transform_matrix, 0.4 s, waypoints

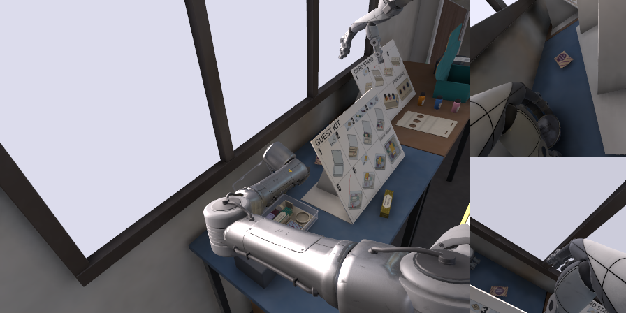R 576 -382 420, 0 0 -100, 100 0 0, 104, tips 9 -10 133, 25 112 135, 7 113 135, -11 113 131. L 669 -116 20, 6 4 -100, -56 83 0, 58, tips 13 -14 134, 26 -88 136, 7 -88 136, -11 -43 71. Base. Camera 86 486 780, 67 -45 -59, -64 -75 -15
right matrix: -0.001 1.000 -0.003 0.576 1.000 0.001 0.002 -0.382 0.002 -0.003 -1.000 0.420; gripper: 0.104; thumb: 0.009 -0.010 0.133; index: 0.025 0.112 0.135; middle: 0.007 0.113 0.135; ring: -0.011 0.113 0.131
left matrix: -0.827 -0.559 0.056 0.669 -0.558 0.829 0.040 -0.116 -0.068 0.002 -0.998 0.020; gripper: 0.058; thumb: 0.013 -0.014 0.134; index: 0.026 -0.088 0.136; middle: 0.007 -0.088 0.136; ring: -0.011 -0.043 0.071
base: 0.000 0.000 0.000

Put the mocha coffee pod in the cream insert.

right matrix: -0.001 1.000 -0.002 0.576 1.000 0.001 0.001 -0.382 0.001 -0.002 -1.000 0.420
left matrix: -0.827 -0.559 0.056 0.669 -0.558 0.829 0.040 -0.116 -0.069 0.002 -0.998 0.020; gripper: 0.043; thumb: 0.014 -0.021 0.134; index: 0.026 -0.079 0.136; middle: 0.007 -0.079 0.135
